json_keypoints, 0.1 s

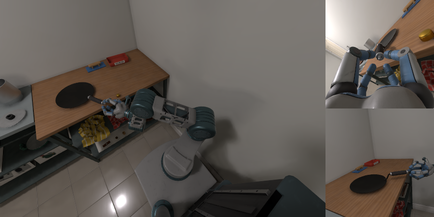R 604 175 52, 85 53 1, -4 8 -100, 37, tips 0 -28 157, 28 0 157, 0 27 157, -28 0 157. Base. Camera 1 123 662, 49 -32 -81, -55 -83 0
{"arm": {"points": [502.1, 110.4, 51.6, 604.7, 172.4, 80.4, 602.3, 176.8, 23.9], "thumb": [0.0, -28.3, 156.6], "index": [28.0, 0.0, 156.7], "middle": [0.0, 27.5, 156.8], "ring": [-27.7, 0.0, 156.8]}, "base": [0.0, 0.0, 0.000]}

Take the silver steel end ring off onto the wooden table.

{"arm": {"points": [516.8, 120.0, 51.5, 619.2, 182.4, 74.7, 617.2, 185.9, 29.5], "thumb": [0.0, -22.3, 154.6], "index": [18.0, 0.0, 152.7], "middle": [0.0, 17.5, 152.8], "ring": [-17.7, 0.0, 152.8]}, "base": [-0.1, 0.0, 0.000]}
